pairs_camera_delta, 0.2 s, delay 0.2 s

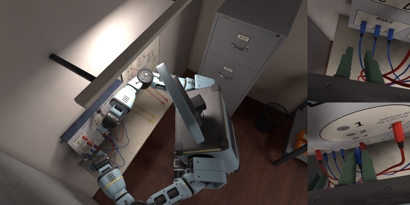R -306 151 1175, -43 31 85, 54 -67 51, 11. L -359 346 1186, -42 19 89, 54 -74 41, 22. Base. Camera 1346, 1 -54 -84

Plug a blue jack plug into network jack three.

R: position x=-8 y=+3 z=+13 rotation rx=-0.1 ry=-0.1 rz=+0.0 grip=-11 | L: position x=+0 y=+0 z=+0 | base forward=+0 left=+0 turn_left=+0.0
